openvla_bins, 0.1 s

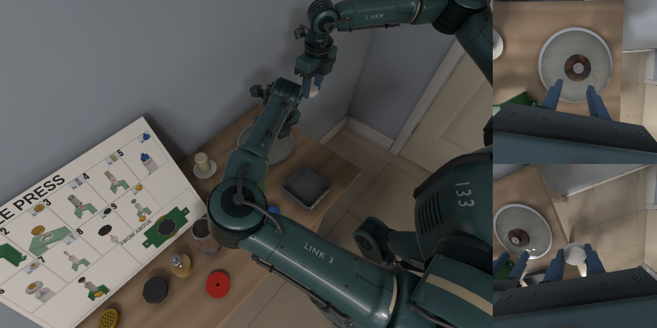R 189 -216 775, 8 57 82, 77 -56 31, 37. L 72 -79 770, -6 34 94, 88 -43 21, 45. Base. Camera 1446, -8 -57 -82

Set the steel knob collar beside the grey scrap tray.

139 122 131 128 128 128 1 125 122 132 115 135 125 105 128 128 128
